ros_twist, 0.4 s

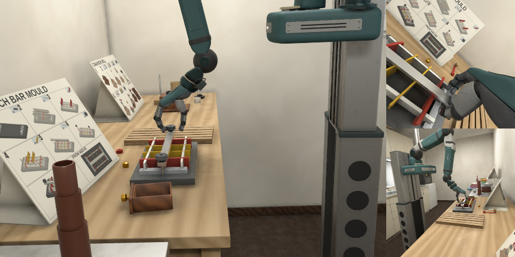R 454 41 86, 0 0 -100, 100 6 0, 40, tips 15 19 124, 24 74 125, 7 74 125. Base. Camera 183 1248 412, 16 -95 -26, -99 -15 -5

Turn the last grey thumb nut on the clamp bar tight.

twist: {linear: {x: 0.002, y: -0.058, z: 0.001}, angular: {x: 0.00, y: 0.00, z: -0.14}}
gripper: {position: 0.041}
thumb: {thumb_x: 0.000, thumb_y: 0.000, thumb_z: 0.000}
index: {index_x: 0.000, index_y: 0.000, index_z: 0.000}
middle: {middle_x: -0.002, middle_y: -0.002, middle_z: 0.000}
cmd_vel: {linear: {x: 0.000, y: 0.000}, angular: {z: 0.000}}
